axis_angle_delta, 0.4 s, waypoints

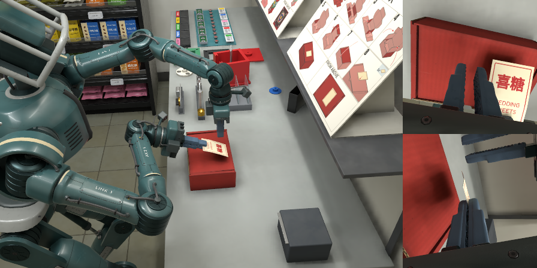R 494 -35 136, 94 -7 -33, 33 -3 94, 0. L 562 19 135, -1 1 -100, -10 -100 0, 12. Base. Camera 381 -921 889, 10 78 -62, 99 -15 -4

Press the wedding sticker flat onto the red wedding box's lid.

right position: -1.1 2.3 -0.5; rotation: -0.04 1.00 -0.08 1.1; gripper: 0.5
left position: 0.0 0.0 0.0; rotation: -0.26 -0.10 0.96 1.6
base: 0.0 0.0 0.0
